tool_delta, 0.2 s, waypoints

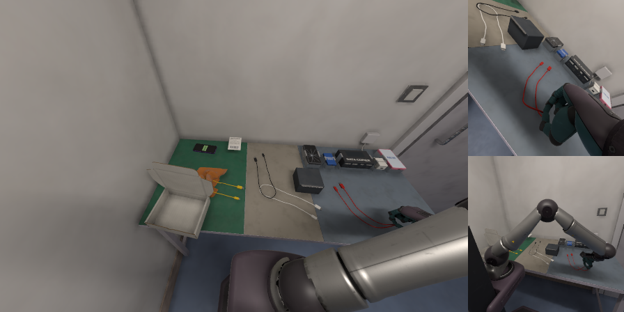R 662 665 236, -3 100 -1, -26 0 97, 0, tips 17 38 107, 19 49 108, 7 45 63, -10 43 56, -22 42 51. Base. Camera 729, 0 73 68, 100 0 0

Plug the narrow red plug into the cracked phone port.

R489447553500500504500t504524481i505478480m500499501r500500500l501499500 B500500500
